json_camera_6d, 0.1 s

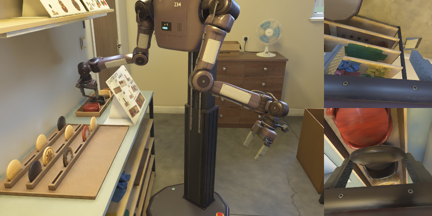R -468 -85 1832, 2 72 69, -97 -16 20, 86. L 390 183 1213, -44 86 28, 12 37 -92, 110. Base. Camera 696, -2 -93 -37
{"right": {"position": [-0.468, -0.085, 1.832], "rotation": [-0.255, 0.674, -0.694, -0.967, -0.163, 0.197], "gripper": 0.086}, "left": {"position": [0.390, 0.183, 1.213], "rotation": [0.892, 0.368, 0.262, 0.120, 0.365, -0.923], "gripper": 0.110}, "base": [0.000, 0.000, 0.000]}

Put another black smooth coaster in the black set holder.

{"right": {"position": [-0.458, -0.098, 1.878], "rotation": [-0.133, 0.734, -0.665, -0.990, -0.068, 0.123], "gripper": 0.076}, "left": {"position": [0.390, 0.183, 1.213], "rotation": [0.892, 0.367, 0.262, 0.121, 0.365, -0.923], "gripper": 0.110}, "base": [0.000, 0.000, 0.000]}
